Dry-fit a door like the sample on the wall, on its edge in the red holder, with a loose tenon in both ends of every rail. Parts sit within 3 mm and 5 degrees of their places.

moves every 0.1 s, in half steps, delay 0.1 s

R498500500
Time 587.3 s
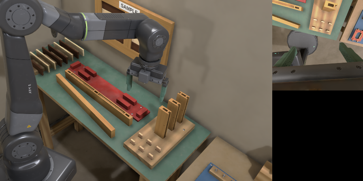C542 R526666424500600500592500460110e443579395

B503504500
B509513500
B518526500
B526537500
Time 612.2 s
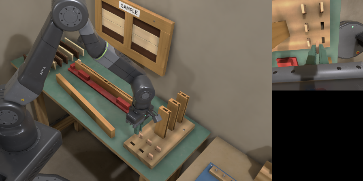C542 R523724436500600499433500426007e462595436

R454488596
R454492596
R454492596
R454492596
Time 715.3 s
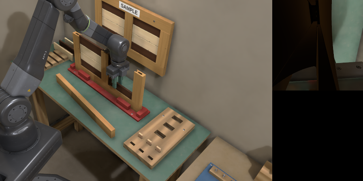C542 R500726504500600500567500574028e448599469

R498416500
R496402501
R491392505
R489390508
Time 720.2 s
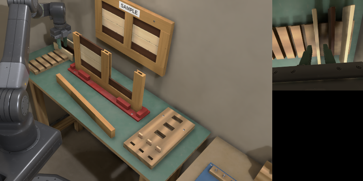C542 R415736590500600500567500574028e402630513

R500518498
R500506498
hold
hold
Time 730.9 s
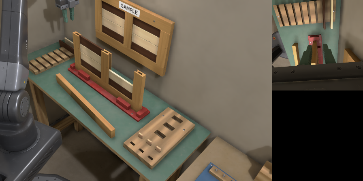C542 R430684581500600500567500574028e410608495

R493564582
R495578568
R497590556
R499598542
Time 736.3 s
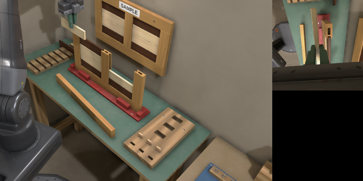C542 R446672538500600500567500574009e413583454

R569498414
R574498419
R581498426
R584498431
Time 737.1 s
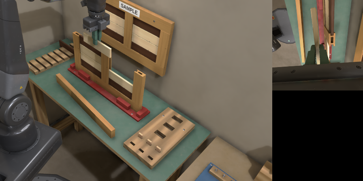C542 R480672507499600500567500574009e422582444

R601510466
R594518473
R570524483
R544526491
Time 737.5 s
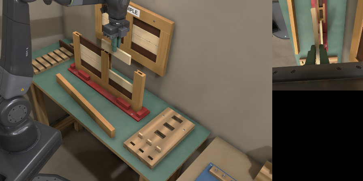C542 R501675500499600500568501574009e433585449

R519516495
hold
hold
hold
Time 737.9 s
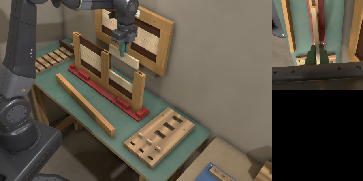C542 R505678500500600500567500574009e435586450

hold
hold
R496498499
R496500501
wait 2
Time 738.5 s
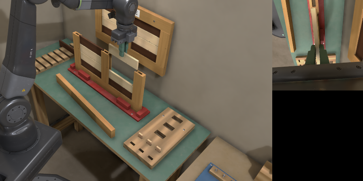C542 R505679500500600500567500574009e435586450

hold
R496502497
R496508497
R496512497
R498516498
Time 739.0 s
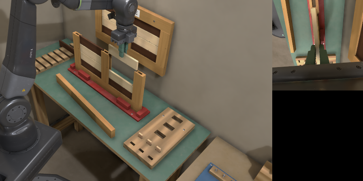C542 R505680500500600500567500574009e435586450

R498530500
R498546500
R496564499
R496574497
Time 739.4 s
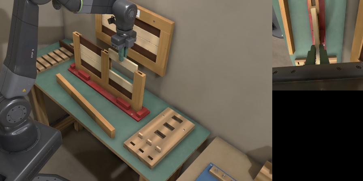C542 R505688500500600500567500574009e438588453

R498568498
R498554498
R498536498
R498520500
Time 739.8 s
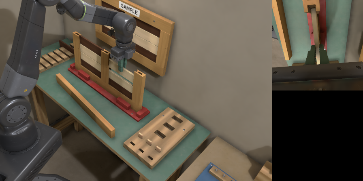C542 R505702500500600500567500574009e442591457

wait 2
R498502498
hold
R498502498500500500519
hold
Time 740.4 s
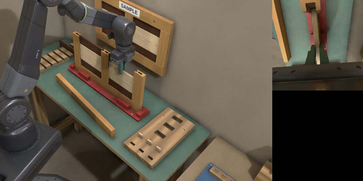C542 R505703500500600500567500574009e442591458

hold
hold
hold
hold
hold
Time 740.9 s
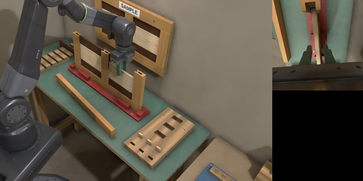C542 R505704500500600500567500574028e442591458

hold
R496472499
R494442501
R482416509
R468408523
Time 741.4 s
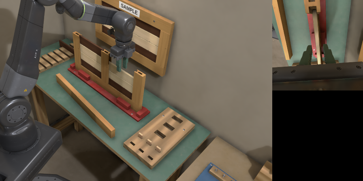C542 R503693501500600500567500574028e438588454

R447420540
R430442553
R419464564
R416478569
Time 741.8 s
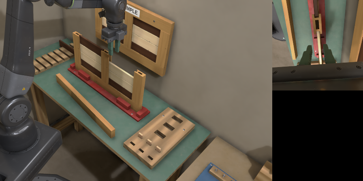C542 R490680512500600500567500574028e429585453

R415492573
R417500575
R418502578
R420500578
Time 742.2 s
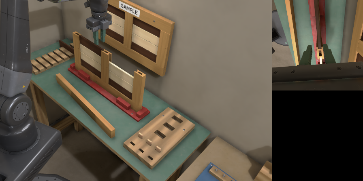C542 R472680528500600499568500574028e423586458

R422500580
R423502583
R425502583
R427502583
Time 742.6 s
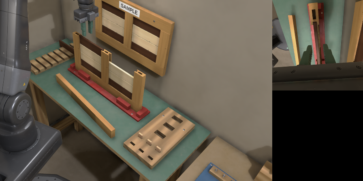C542 R456680546500600499568500574028e418589468

R431500586
R433500588
R435502589
R435504589
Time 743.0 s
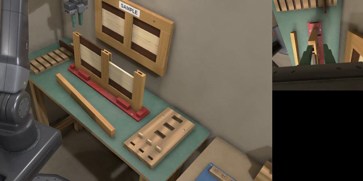C542 R443680563500600499568500574028e415594477

R439512589
R443524588
R450546581
R456564572
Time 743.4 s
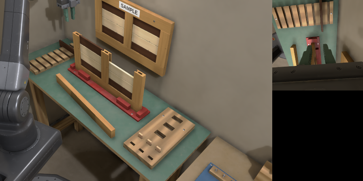C542 R429686584500600499568500574028e409609496

R466582557
R472594544
R483602532
R488606522
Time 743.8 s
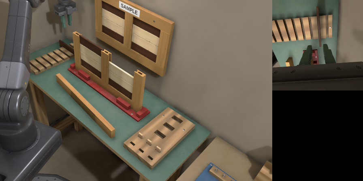C542 R423703594500600499567501574028e407619505

R491606515
R495602507
R498582502
R500558500
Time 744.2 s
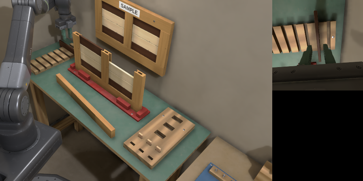C542 R421727598500600499567500574028e406632514

R500528498
hold
hold
hold
